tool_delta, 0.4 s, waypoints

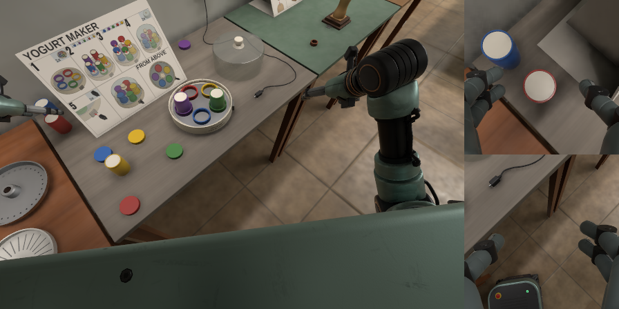R 255 431 407, -1 84 54, 100 0 1, 86, tips 0 -52 146, 12 51 147, -12 51 147. L -619 532 439, 4 84 55, 100 0 -7, 85, tips 0 52 146, 12 -51 147, -12 -50 147. Base. Camera 638, 0 89 47, 100 0 0

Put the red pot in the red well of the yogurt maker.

R500500500500500500501t500500500i500500500m500500500 L486500521500500500475t500486500i500513500m500512500 B500500500
